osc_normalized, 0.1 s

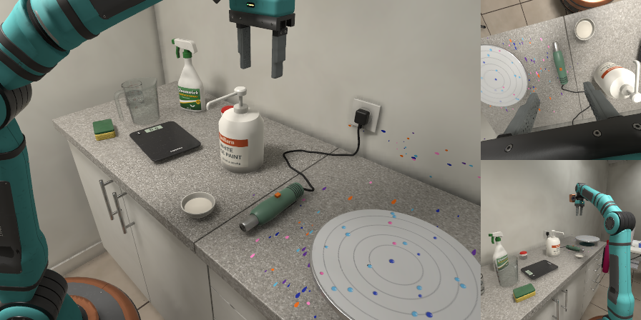R 537 -379 375, 1 0 -100, 0 100 0, 69. Camera 81 -810 575, 57 62 -54, 72 -69 -2

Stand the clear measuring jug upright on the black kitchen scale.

[0.002, 0.135, -0.032, 0.010, -0.038, 0.017, 0.20]
